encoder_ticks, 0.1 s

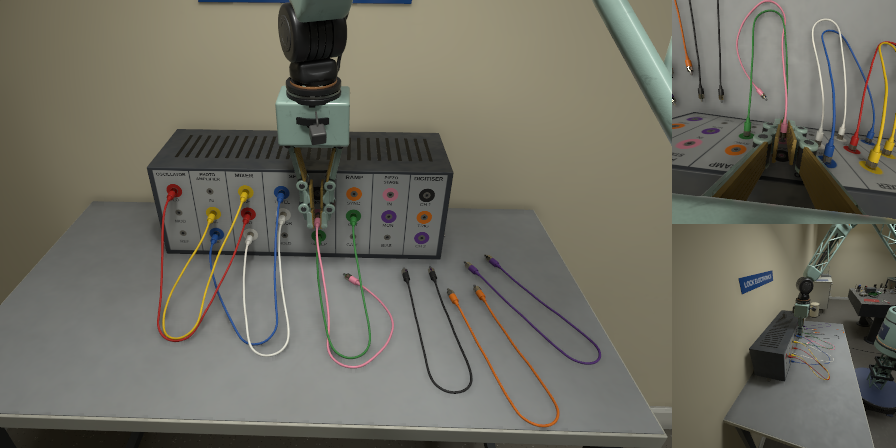R joints -23 47 100 -2 31 25, 778 312 123, 4 0 -100, 0 100 0, 12. Torso joints 236. Base. Camera -8 254 619, 84 2 -55, 3 -100 0
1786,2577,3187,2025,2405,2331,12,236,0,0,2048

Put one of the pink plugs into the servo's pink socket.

1787,2580,3180,2019,2398,2336,0,236,0,0,2048
